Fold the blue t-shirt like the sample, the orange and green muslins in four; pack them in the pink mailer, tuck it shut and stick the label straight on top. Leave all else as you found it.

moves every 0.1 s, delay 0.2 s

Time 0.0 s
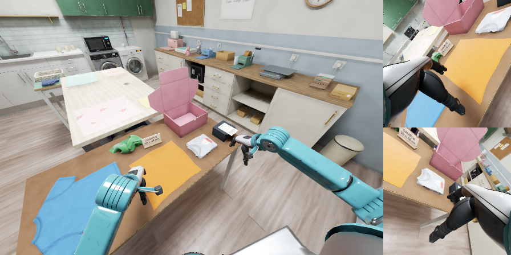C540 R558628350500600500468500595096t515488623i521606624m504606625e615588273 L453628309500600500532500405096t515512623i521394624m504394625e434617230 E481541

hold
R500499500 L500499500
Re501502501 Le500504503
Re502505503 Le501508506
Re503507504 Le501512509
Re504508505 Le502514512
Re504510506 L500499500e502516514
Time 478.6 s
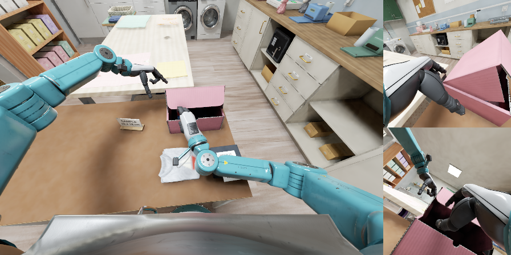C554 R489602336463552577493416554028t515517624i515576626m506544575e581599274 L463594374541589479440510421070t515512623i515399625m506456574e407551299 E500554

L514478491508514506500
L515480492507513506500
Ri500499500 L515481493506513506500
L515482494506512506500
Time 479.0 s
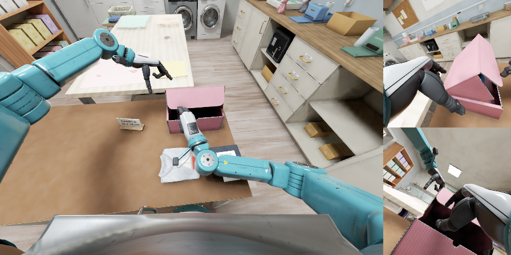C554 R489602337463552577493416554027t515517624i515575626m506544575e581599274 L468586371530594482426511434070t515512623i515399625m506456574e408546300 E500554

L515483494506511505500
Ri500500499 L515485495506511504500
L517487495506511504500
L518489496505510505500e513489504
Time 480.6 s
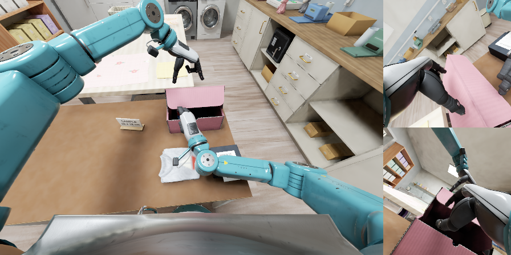C554 R489602336463552577493416554028t515517624i515577626m506544575e581599274 L501579365501600503401501485070t515512623i515399625m506456574e432538307 E500554

hold
hold
hold
L500500500
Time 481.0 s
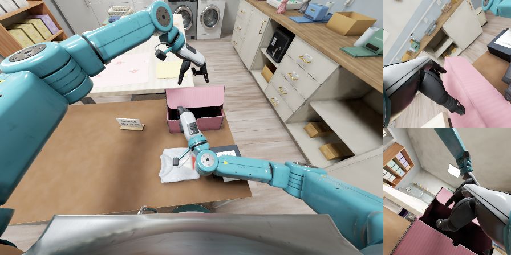C554 R489602336463552577493416554028t515517624i515577626m506544575e581599274 L503580364500600505401500488070t515512623i515399625m506456574e434538308 E500554

Ri500499499
hold
hold
hold
hold
hold
hold
Ri500499501
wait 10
Ri500500499
hold
hold
Ri500499500
hold
hold
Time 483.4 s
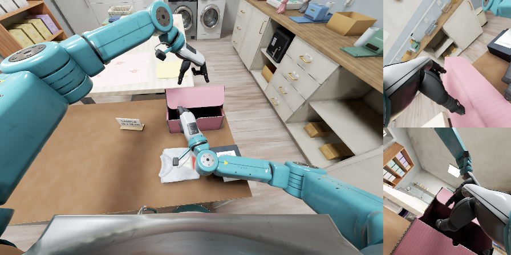C554 R489602336463552577493416554028t515517624i515576626m506544575e581599274 L503580364500600505401500487070t515512623i515398625m506456574e434538308 E500554

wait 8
Ri500499501
hold
hold
hold
hold
hold
Ri500499499
hold
hold
hold
hold
hold
hold
hold
R502495498500501500500e501498503 L499504506
R504489496500502500500 L498507511502500499500
R506487497 L499508511502501498500
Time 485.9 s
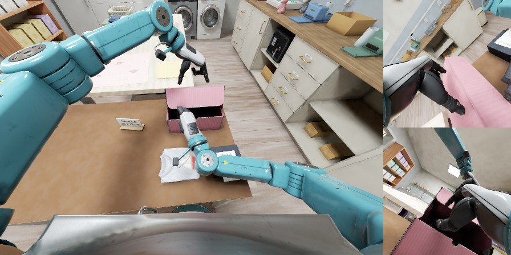C554 R489601336463552577493416554028t515517624i515576625m506544575e581599275 L503580365500600505401500487070t515512623i515398625m506456574e435538308 E500554

R507489497499502500500 L499508509502501499500
R508492498500502500500 L500507506
R508496499500502499500 L500505503
R510497501 L500505500
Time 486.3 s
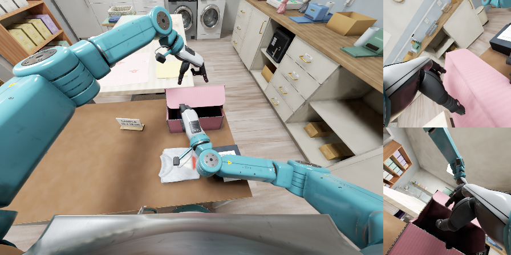C554 R492597335465553578495416555028t515517624i515576625m506544575e583598275 L503583369501600507401502488070t515512623i515398625m506456574e438540308 E500554

R512498502500501499500 L500505498500500499500
R513498504500501499500 L500504496
R513499505500502499500i499501501 L500503496e494499500
R513500505 L500504496
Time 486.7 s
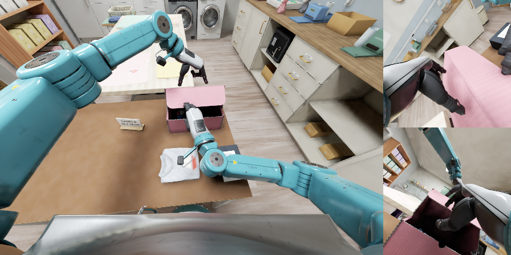C554 R497596335468553578494416555028t515517624i515576625m506544575e586597274 L503585368502600507401503488070t515512623i515398625m506456574e436542308 E500554

R512501503 L501504496
R511504502500501499500e509496500 L501505496
R509506501 L500504497
R509509501i500498499 L500505497
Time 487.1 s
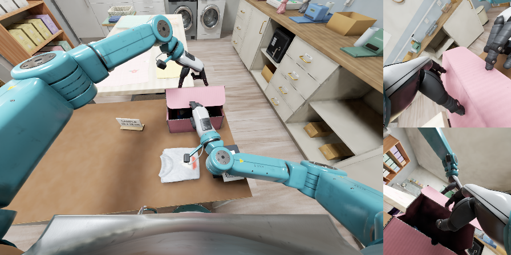C554 R502596337470553579494416554029t515517624i515577626m506544575e590596273 L503587367502600508401503488071t515513623i515398625m506456574e434542308 E500554

R508512500500501500500 L500505496
R506513501 L501504496
R504512502 L501504497t501500500
R503511503 L500504498t501499500
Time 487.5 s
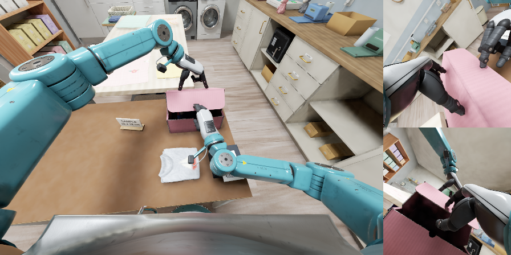C554 R505600337471553579495416554028t515517624i515576625m506544575e593596271 L503588365502600507401503488071t515513623i515397625m506456574e433543307 E500554

R502510504i500499500 L500504497
R500509504499500500500 L500504497
R500509504 L501504498
R500509504499500500500 L501504498
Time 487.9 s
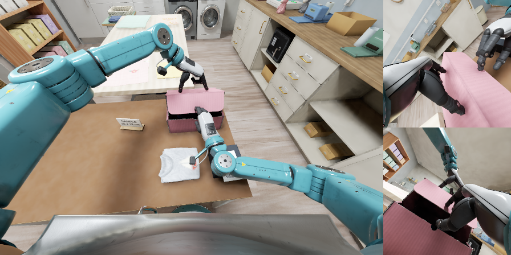C554 R506605338471554579495416555028t515517624i515576625m506544575e593597270 L503590364502600508401503488070t515512623i515397625m506456574e431544307 E500554

R500509505 L501504498
R500508505499500499500 L500504498t501500500
R500507505498500499500 L500503498
R500506504i500501500e499498504 L500503498t502499499
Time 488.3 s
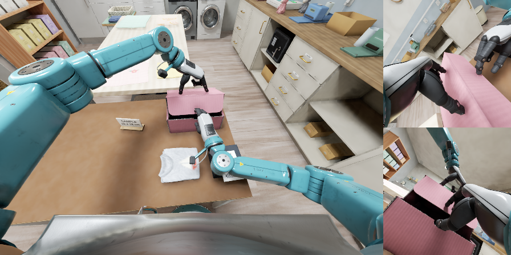C554 R506608340471555579494417556028t515517624i515575625m506544575e592597270 L503592363502600508401503488070t515512623i515397625m506456574e431545307 E500554

R500505504 L500503498t502498500
R500505505 L500504498t502496500
R499505505499500500500i500501501 L500504498t504496501
R499504505i500502501 L500504499t504496502
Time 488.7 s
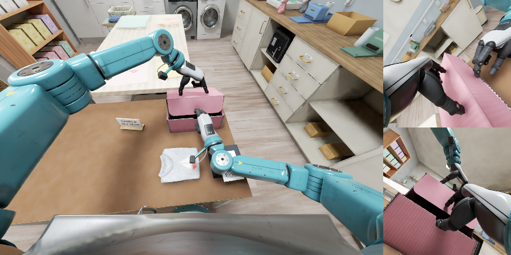C554 R506610341471555578494418556027t515517624i515575625m506544575e592597271 L503593362502600508401503489070t515511622i515397625m506456574e430545307 E500554

R499503504499500500500 L500503499t503497501
Ri499503500 Lt502497501
Ri499504500
hold
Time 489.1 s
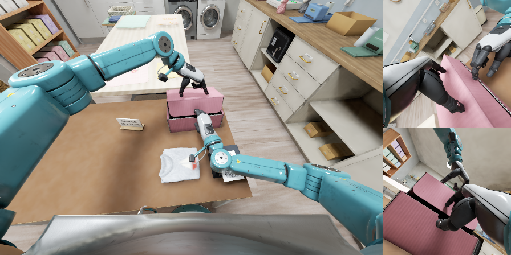C554 R506612342471556577494418557027t515517624i515575625m506544575e591597272 L503594362502600508401503489066t516508623i515397625m506456574e430546307 E500554

hold
Ri500504500
Lt502499500
Ri500504500
hold
R500500501i499504501
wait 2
Ri500503500
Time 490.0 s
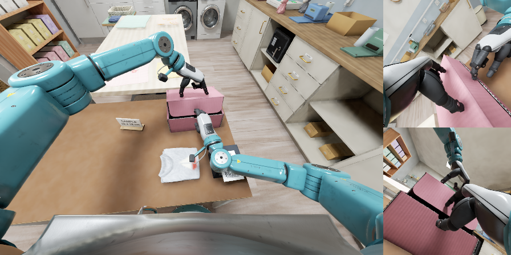C554 R505612342471556577494418557028t515517624i515577626m506544575e591597272 L503594362502600508401503489066t516507623i515397624m506456574e430546307 E500554

hold
hold
L500501500
Ri500502500
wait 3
Ri500502500
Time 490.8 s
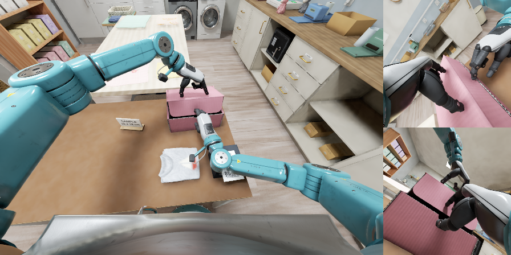C554 R506612343471556577494418557028t515517624i515576625m506544575e591597272 L503594362502600508401503489066t516507623i515396624m506456574e430546307 E500554

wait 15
Ri500501500
hold
hold
Ri500502501
hold
hold
hold
hold
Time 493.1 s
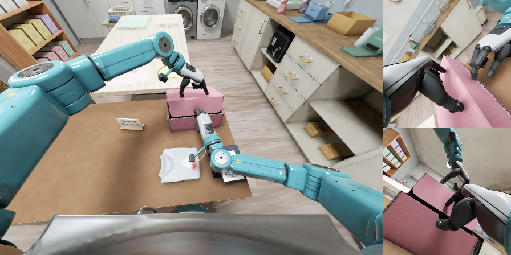C554 R506612342471556577494418557028t515517624i515576626m506544575e591597272 L503594362502600508401503489066t516507623i515396624m506456574e430546307 E500554

hold
hold
hold
Ri500501499
Lt503500500
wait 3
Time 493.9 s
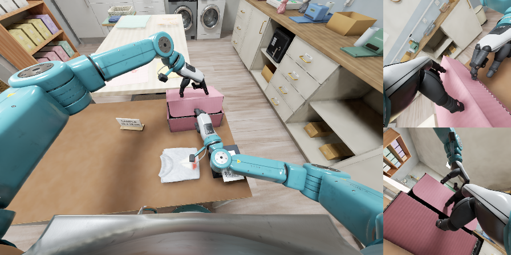C554 R506612343471556577494418557028t515517624i515576625m506544575e591597272 L503594362502600508401503489066t517507623i515396624m506456574e430546307 E500554

hold
Ri499502501
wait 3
Ri500502500
hold
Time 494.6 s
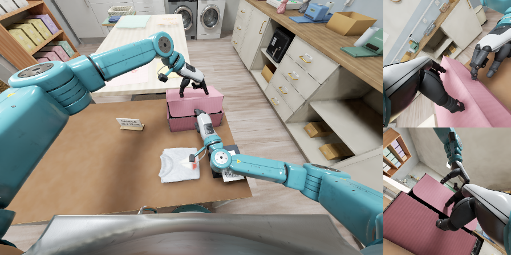C554 R506612342471556577494418557028t515517624i515576625m506544575e591597272 L503594362502600508401503489066t517507623i515396624m506456574e429546307 E500554

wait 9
Ri500503500
hold
hold
hold
hold
hold
hold
hold
Ri500502501
hold
hold
hold
Ri500502500
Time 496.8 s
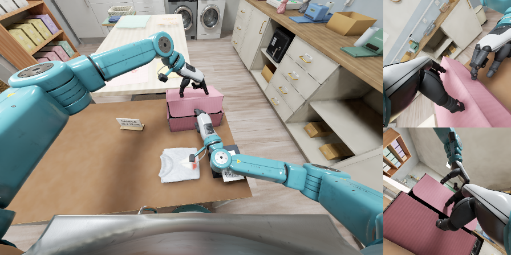C554 R506612343471556577494418557028t515517624i515577626m506544575e591597272 L503594362502600508401503489066t517507623i515396624m506456574e430546307 E500554

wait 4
R500500502 L500501500500499501500
R499499504i500501499 L500502499
R499499505 L501502499500500501500
R499499504 L500502499500499501500
R500499504i499503500 L500501499500499501500
R500499504i499504501 L500501499500499501500
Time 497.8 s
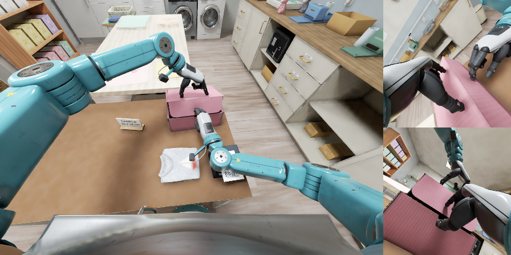C554 R505611344471556577494418557027t515517624i516575625m506544575e591596272 L504594361500600508401501488066t517507623i515396624m506456574e430545307 E500554

R499500503 L501503499
R499501502i499505501 L501505499t502500500i500498499
L501506498i501497499
R500502501 L500505498
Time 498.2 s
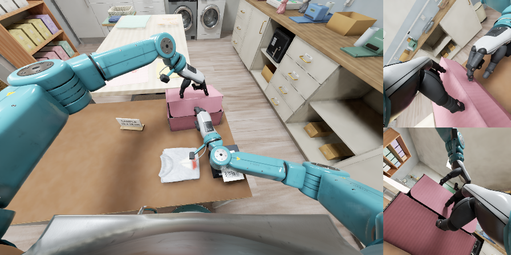C554 R505611345471556577494418557028t515517624i515575625m506544575e591596273 L504595361499600508401500487066t517507623i515396624m506456574e430546307 E500554

L500507498
R500503502 L500509498i501496499
R500503502 L500510498
R500500501 L500501501500500500500
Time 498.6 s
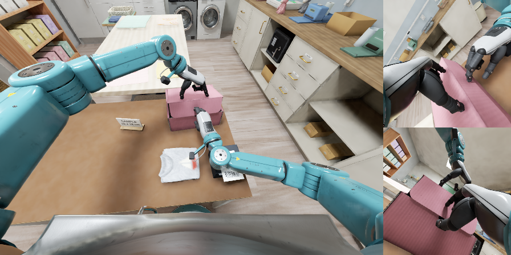C554 R505611345471556578494418557028t515517624i515576625m506544575e591597273 L504596361498600508401499487067t516508623i515396624m506456574e430546307 E500554

R500500502 L499500502i502497499
hold
Li502499500
Li501501500
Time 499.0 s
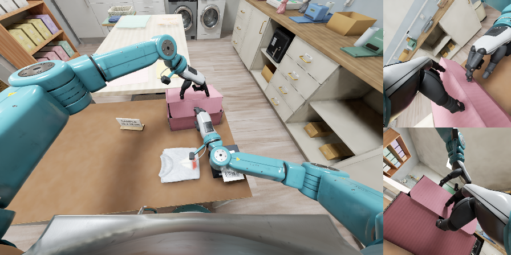C554 R505611345471556577494418557028t515517624i515577625m506544575e591596272 L504595361498600508401499487068t517507623i515392623m506456574e430546307 E500554

Li501502501
hold
Ri500502500 Li500502501
Lt501499500
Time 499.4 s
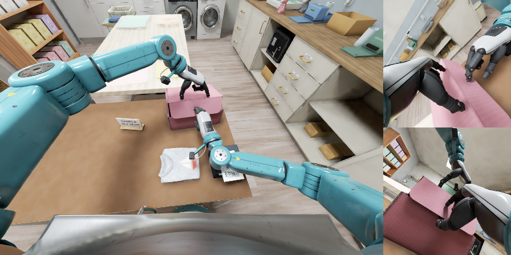C554 R505611345471556577494418557029t515517624i515577625m506544575e591596272 L504595361498600508401499487069t518508623i516392623m506456574e430546307 E500554

Ri500501500 Lt500499500
Li499502501
hold
hold
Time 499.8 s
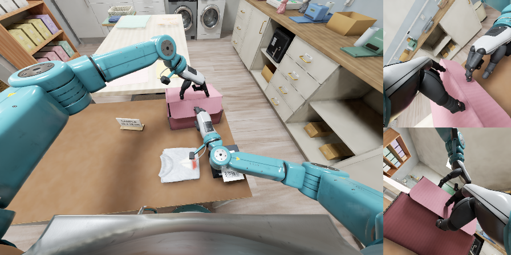C554 R505611345471556577494418557028t515517624i515577625m506544575e591596272 L504595361498600508401499487068t518507623i516393623m506456574e430546307 E500554

hold
hold
Ri500500501 Lt499500500
hold
hold
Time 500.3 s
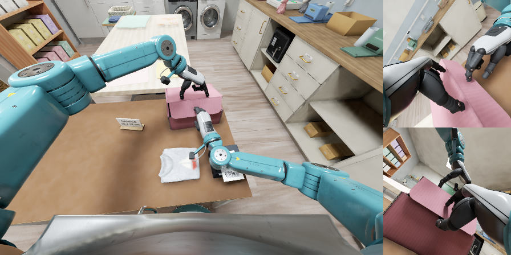C554 R505611345471556577494418557029t515517624i515577626m506544575e591596272 L504595361498600508401499487067t518507623i515395624m506456574e430546307 E500554

Ri500499500 Lt499502501
Lt498504501
Ri500499499
Lt499503500i501500500
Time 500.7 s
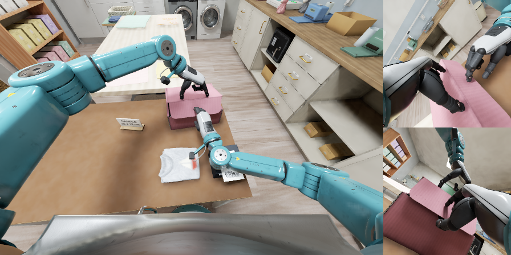C554 R505611345471556577494418557028t515517624i515577626m506544575e591596272 L504596361498600508401499487069t516510623i515395624m506456574e430546307 E500554

hold
hold
Li500499500
hold
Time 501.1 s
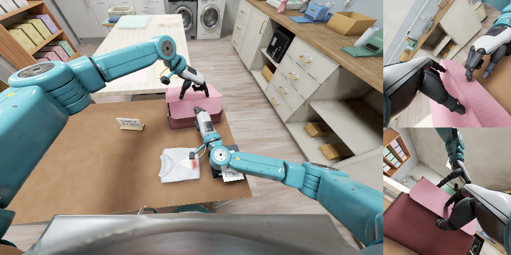C554 R505611345471556577494418557028t515517624i515576625m506544575e591596272 L504596361498600508401499487072t515512623i516395624m506456574e430546307 E500554

hold
hold
Ri500499500
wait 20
Ri499499501
hold
hold
hold
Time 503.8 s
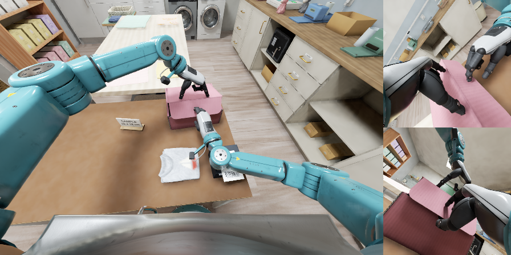C554 R505611345471556577494418557028t515517624i515576626m506544575e591596272 L504596361498600508401499487072t516512623i516394624m506456574e430546307 E500554

hold
Ri500499499
hold
Ri501499499
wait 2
